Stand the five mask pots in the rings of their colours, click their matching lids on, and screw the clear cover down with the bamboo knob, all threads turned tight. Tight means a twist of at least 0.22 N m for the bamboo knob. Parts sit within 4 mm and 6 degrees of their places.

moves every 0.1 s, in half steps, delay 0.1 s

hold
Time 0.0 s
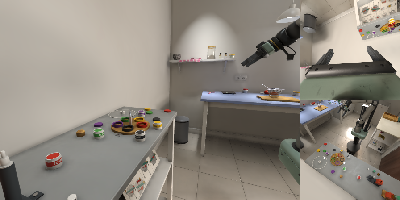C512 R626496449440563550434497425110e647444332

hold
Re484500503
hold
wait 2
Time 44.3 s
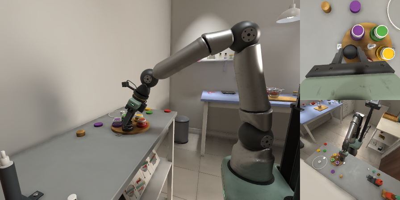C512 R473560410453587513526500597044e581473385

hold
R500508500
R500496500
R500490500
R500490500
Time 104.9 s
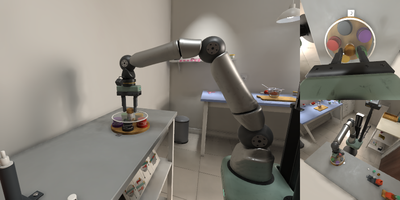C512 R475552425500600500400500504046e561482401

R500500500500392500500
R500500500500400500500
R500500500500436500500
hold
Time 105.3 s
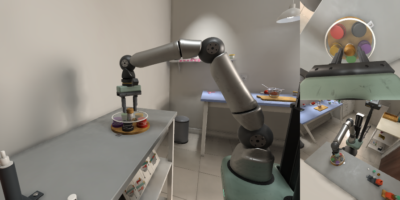C512 R475552426500600500420500440046e562482404

hold
R500500500500500500480
R500500500
hold
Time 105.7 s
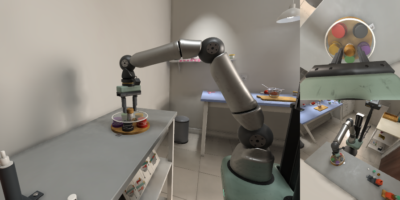C512 R475552425500600500421500439035e562482404

hold
R500500500500508500500
R500500500500548500500
R500500500500588500500
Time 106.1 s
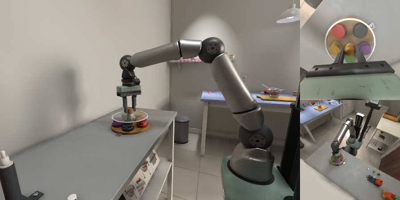C512 R475552425500600500412500452035e562482403

R500500500500606500500
R500500500500608500500
R500500500500608500500
R500500500500610500500
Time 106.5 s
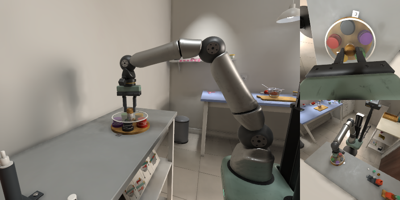C512 R475552425500600500405500531035e561481400

R498500501502610499500
R497500500502610499500
R497500500500610500500e494502479
R497500500500610500500
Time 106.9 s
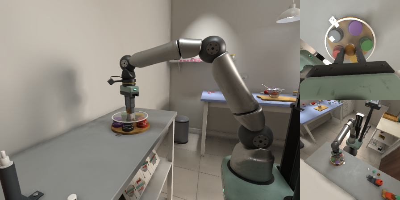C512 R475552425500600500460500591035e560482396

R498500501500608500500
R498500501500608500500
R498500501500610500500
R498500501501610502500
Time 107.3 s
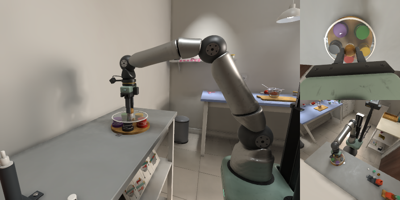C512 R475552425500600499541500591035e559482393

R498500501502610499500
R498500501500610500500
R498498501500610500500
R498498501502610499500
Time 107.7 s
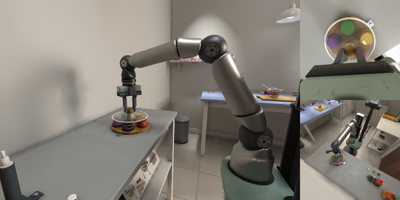C512 R475552425500600499595500531035e558483390

R498498501502608499500
R498498501502608499500e491506476
R498498501502610499500
R498498501500610500500
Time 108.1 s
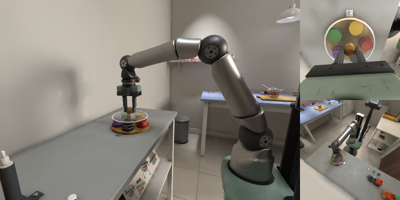C512 R475552425501600500587499450035e556484386

R498498501500608500500
R498498501502602499500
R498498501500564500500
R498498501501522502500
